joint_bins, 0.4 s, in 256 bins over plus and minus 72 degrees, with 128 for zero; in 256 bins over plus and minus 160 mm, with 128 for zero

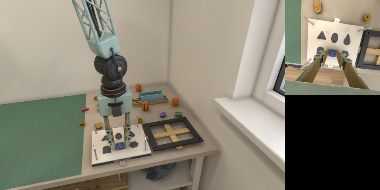R joints 9 44 124 0 12 -62, 649 -95 846, 0 0 -100, 81 -59 0, 42. Torso joints 167. Base. Camera 263 -578 1404, 65 58 -48, 66 -75 -3

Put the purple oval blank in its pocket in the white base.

128 127 128 128 129 128 61 128 128 128 128
